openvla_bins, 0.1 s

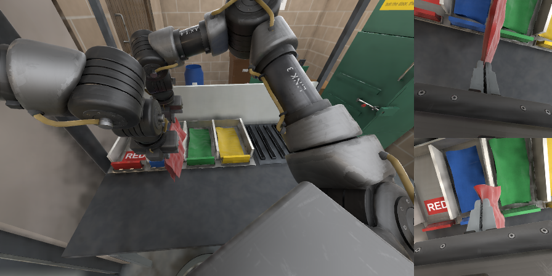R -149 -77 588, -3 46 89, 100 -4 5, 2. L -135 55 447, -3 45 89, 100 -4 5, 2. Base. Head -32 43. Camera 565, -1 -73 -68

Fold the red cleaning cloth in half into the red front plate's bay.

127 128 128 128 128 128 0 128 128 128 128 128 128 0 144 128 138 128 128
